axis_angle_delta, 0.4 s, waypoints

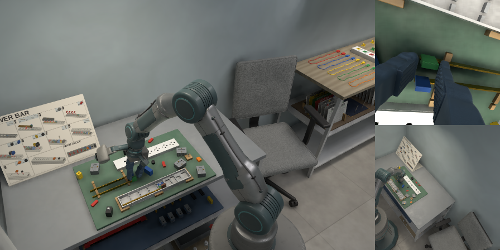R 555 214 843, 2 22 -97, 9 97 23, 26. Base. Camera -285 532 1862, 62 -46 -64, -59 -81 1

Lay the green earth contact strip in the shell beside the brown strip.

position: 0.0 0.0 0.0; rotation: -0.61 0.79 0.05 0.1; gripper: 1.2
base: 0.0 0.0 0.0
